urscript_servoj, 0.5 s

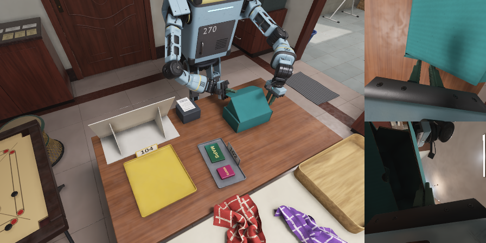R joints 60 26 -113 92 -72 -86 31, 464 -70 154, 90 26 35, -36 -1 93, 2. L joints 77 12 -74 52 71 -82 -51, 577 100 110, 0 -11 -99, -100 -2 0, 20. Torso joints 510. Base. Camera 1210 -723 916, -63 26 -73, 40 92 -2
servoj([1.0450, 0.4488, -1.9719, 1.6031, -1.2519, -1.5008, 0.5486]) # right
rq_move(249) # right
servoj([1.3455, 0.2035, -1.2850, 0.9149, 1.2344, -1.4266, -0.8890]) # left
rq_move(208) # left
set_torso([0.510])
set_base([0.000, 0.000, 0.0000])

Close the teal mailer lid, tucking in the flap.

servoj([1.0492, 0.4750, -1.8873, 1.8115, -0.9611, -1.4814, 0.3675]) # right
rq_move(120) # right
servoj([1.3514, 0.1285, -1.2818, 0.7646, 1.2364, -1.3897, -0.9755]) # left
rq_move(107) # left
